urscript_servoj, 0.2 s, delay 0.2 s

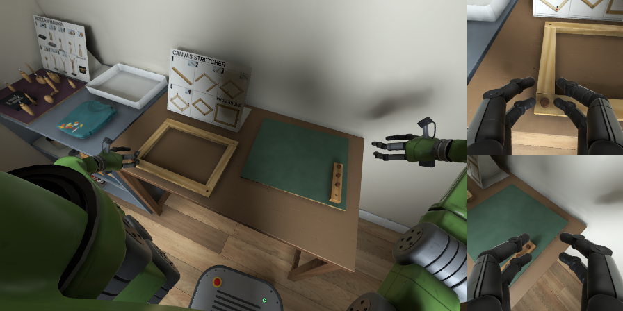R joints 30 15 70 19 75 -105 57, 666 -341 195, 54 46 -71, 65 -76 0, 46, tips 18 -31 147, 18 31 146, -18 31 146, -18 -31 146. L joints 67 -3 44 57 75 -96 49, 443 588 46, 76 -4 -65, -5 -100 0, 33, tips 18 25 147, 18 -24 146, -18 -22 146, -18 23 146. Torso joints 647. Base. Head 18 54. Camera 103 23 725, 56 18 -81, 31 -95 0
servoj([0.5233, 0.2621, 1.2261, 0.3322, 1.3101, -1.8320, 0.9983]) # right
rq_move(163) # right
set_thumb([0.018, -0.031, 0.147]) # right
set_index([0.018, 0.031, 0.146]) # right
set_middle([-0.018, 0.031, 0.146]) # right
set_ring([-0.018, -0.031, 0.146]) # right
servoj([1.1660, -0.0560, 0.7698, 1.0007, 1.3167, -1.6800, 0.8533]) # left
rq_move(189) # left
set_thumb([0.018, 0.025, 0.147]) # left
set_index([0.018, -0.024, 0.146]) # left
set_middle([-0.018, -0.022, 0.146]) # left
set_ring([-0.018, 0.023, 0.146]) # left
set_torso([0.647])
set_base([0.000, 0.000, 0.0000])
set_head([0.3101, 0.9392])

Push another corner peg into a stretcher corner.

set_index([0.018, 0.031, 0.147]) # right
servoj([1.1664, -0.0692, 0.8086, 1.0161, 1.3286, -1.7178, 0.8992]) # left
rq_move(187) # left
set_middle([-0.018, -0.025, 0.146]) # left
set_ring([-0.018, 0.024, 0.146]) # left
set_base([0.000, 0.000, -0.0006])
set_head([0.3080, 0.9393])
